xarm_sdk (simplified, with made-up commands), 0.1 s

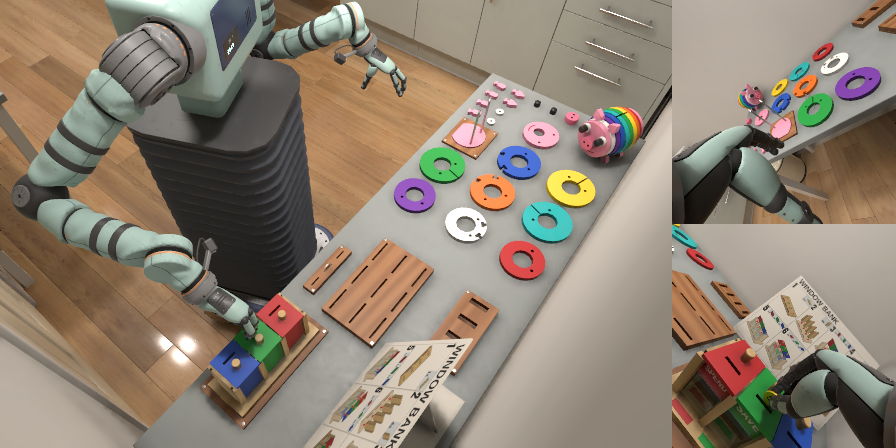R 248 -505 144, 17 -5 -98, 94 -29 17, 0, tips 13 35 104, 17 46 105, 3 44 105. L 341 216 139, 0 0 -100, -100 0 0, 81, tips 13 10 103, 18 -89 104, 3 -90 105. Base. Camera 535 -814 1023, -18 54 -82, 96 28 -3
right.set_servo_cartesian([248.1, -505.1, 144.3, 170.0, -0.2, 72.7])
right.set_gripper_position(0)
right.move_thumb(12.9, 34.7, 104.4)
right.move_index(17.4, 46.0, 104.9)
right.move_middle(2.9, 44.0, 104.9)
left.set_servo_cartesian([340.7, 215.7, 139.4, 180.0, 0.0, -90.0])
left.set_gripper_position(850)
left.move_thumb(12.7, 10.3, 103.3)
left.move_index(17.8, -89.0, 104.3)
left.move_middle(3.4, -89.5, 105.2)
base.move(0.0, 0.0, 0.0)

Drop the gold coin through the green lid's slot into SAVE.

right.set_servo_cartesian([248.0, -505.5, 141.8, 170.3, -0.3, 73.5])
right.move_thumb(13.1, 43.1, 101.5)
right.move_index(17.2, 41.4, 103.1)
right.move_middle(3.4, 39.7, 102.7)
left.set_servo_cartesian([340.9, 215.8, 139.3, 179.9, 0.0, -90.0])
